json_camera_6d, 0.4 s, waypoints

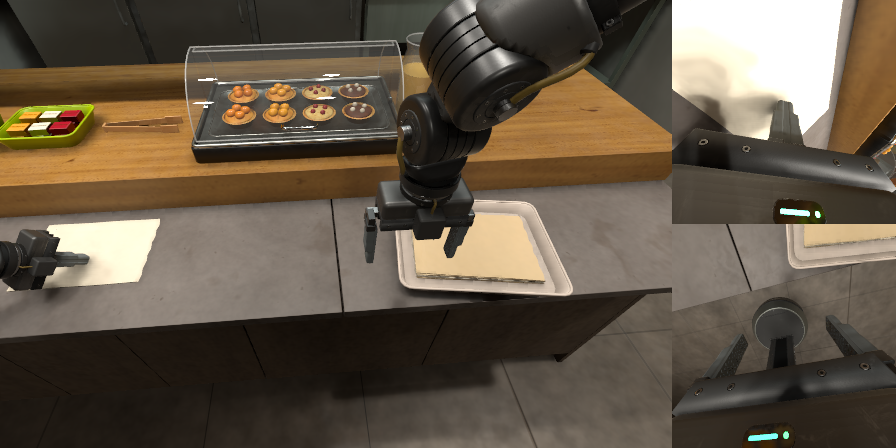R 110 40 509, 0 68 73, 100 -6 6, 110. L -571 79 769, 31 9 95, 37 -93 -4, 0. Camera 636, 0 -68 -74
{"right": {"position": [0.110, 0.040, 0.509], "rotation": [-0.082, -0.733, 0.676, 0.997, -0.060, 0.056], "gripper": 0.110}, "left": {"position": [-0.571, 0.079, 0.769], "rotation": [-0.875, -0.366, 0.316, 0.374, -0.927, -0.038], "gripper": 0.000}}

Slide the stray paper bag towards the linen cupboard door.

{"right": {"position": [0.109, 0.039, 0.510], "rotation": [-0.082, -0.732, 0.676, 0.997, -0.061, 0.055], "gripper": 0.110}, "left": {"position": [-0.527, 0.134, 0.732], "rotation": [-0.871, -0.359, 0.334, 0.375, -0.927, -0.017], "gripper": 0.000}}
